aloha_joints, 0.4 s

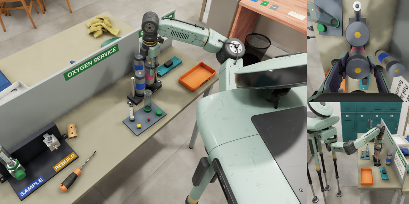R joints 26 109 -74 94 111 -104 -49, 677 207 156, -1 0 -100, 84 53 0, 48. Torso joints 612. Base. Camera -168 407 961, 61 -16 -78, -23 -97 3
[0.447, 1.897, -1.293, 1.634, 1.930, -1.811, -0.857, 0.40, 0.612, 0.000, 0.000, 0.000]

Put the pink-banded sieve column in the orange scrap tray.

[0.406, 2.019, -1.221, 1.466, 2.010, -1.931, -0.914, 0.32, 0.612, 0.000, 0.000, 0.000]
